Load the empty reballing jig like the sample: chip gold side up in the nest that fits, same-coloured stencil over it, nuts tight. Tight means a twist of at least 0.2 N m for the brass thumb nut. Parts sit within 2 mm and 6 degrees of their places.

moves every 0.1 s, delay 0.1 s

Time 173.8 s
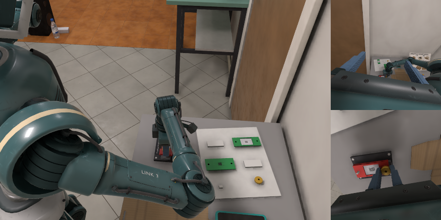C544 R503712412499600499469499405025e515656338 L441572451594524475473505404110e379626498

R501499500500556500500
R501499500500556499500e492510500
R501499500499556499500
R501499500499555500500
R501499500500556500500
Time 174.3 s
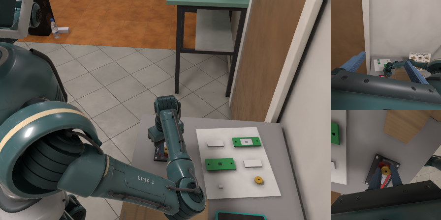C544 R503713412500600499406500466025e510663338 L440572451594524475473505404110e379626498

R501499500500556500500
R501499500500556500500
R501499500500556500500
R501499500500556500500
R501499500500556500500
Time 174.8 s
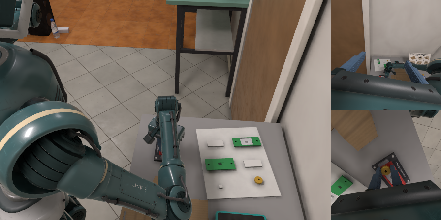C544 R503713412499600499421500561025e502671339 L440572451594524475473505404110e379626498

R501499501500555499500
R502499501500555499500
R502499501500556500500
R502499501500556500500e479513507
R502499501500556499500
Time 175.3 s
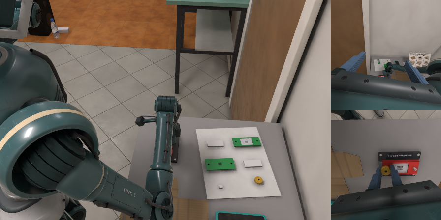C544 R503713412499600498508502600025e491678342 L440572451594524475473505404110e379626498

R502499501501556499500
R501499501501556499500
R501499502501556499500e475509512
R502499502501556499500e479507511
R502499502501552499500e488503508
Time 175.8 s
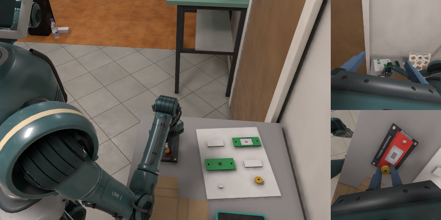C544 R503713411499600498589501546024e478684347 L440572451594524475473506404110e379626498

R502499503501533499500
R503499503501513499500
hold
hold
R503499503501499499515
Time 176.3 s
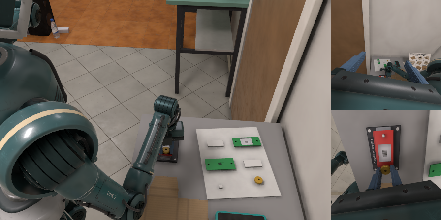C544 R502713411499600498600501508024e476685348 L440572451594524475473506404110e379626498

R503499503501499499509
R502499502
hold
R499500500500496500500
R499500501500477500500e514496494
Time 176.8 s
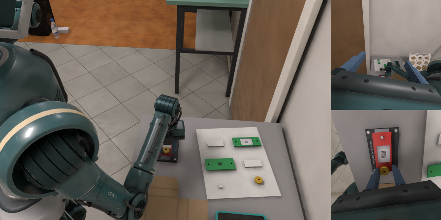C544 R503712412500600499600500508033e476684348 L440572451594524475473505404110e379626498

R500500501500456500500
R500500500500446500500
R499500500500444500500
R499500500500444500500e528487490
R500500500500444500500
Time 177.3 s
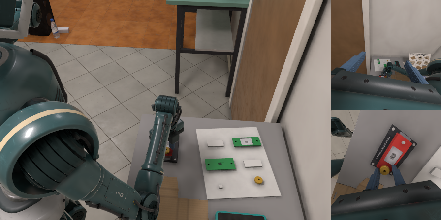C544 R503712412500600499554500584033e489679342 L440572451594524475473506404110e379626498

R500500499499444500500
R499500500500443501500
R499500500500443501500
R500500500500444500500
R500500500500444500500
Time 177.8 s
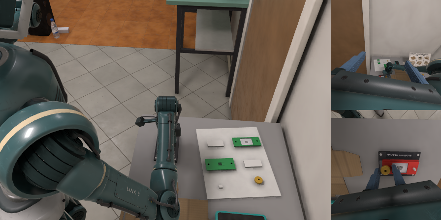C544 R503713412500600499466501594033e501672339 L440572451594524475473505404110e379626499

R499500500500444500500
R499500500500444500500
R500500500500444500500
R500500500500444500500
R500500500500444501500
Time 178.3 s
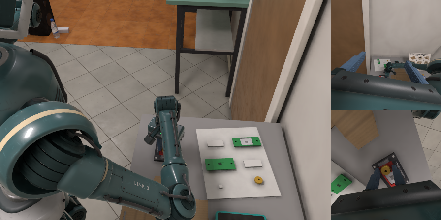C544 R503713412500600499402500521033e509664338 L440572451594524475473505404110e379626499

R500500500500443501500
R500500500500443500500
R499500500500443500500
R499500499500444500500
R500500500500444500500
